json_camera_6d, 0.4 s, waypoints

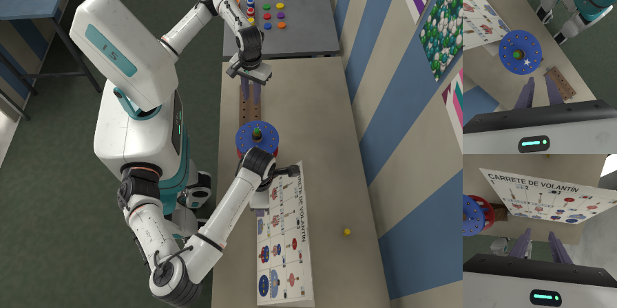R 84 147 957, 9 49 87, -4 87 -49, 48. L 71 -196 1143, 8 50 86, -84 -43 33, 30. Base. Camera 1226, -8 -49 -87
{"right": {"position": [0.084, 0.147, 0.957], "rotation": [0.995, -0.008, -0.095, -0.040, 0.872, -0.487], "gripper": 0.048}, "left": {"position": [0.071, -0.196, 1.143], "rotation": [-0.540, 0.747, -0.388, -0.838, -0.434, 0.330], "gripper": 0.030}, "base": [0.000, 0.000, 0.000]}

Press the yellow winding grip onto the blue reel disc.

{"right": {"position": [0.084, 0.147, 0.957], "rotation": [0.995, -0.007, -0.095, -0.040, 0.872, -0.488], "gripper": 0.048}, "left": {"position": [0.070, -0.200, 1.153], "rotation": [-0.546, 0.752, -0.369, -0.834, -0.445, 0.326], "gripper": 0.030}, "base": [0.000, 0.000, 0.000]}
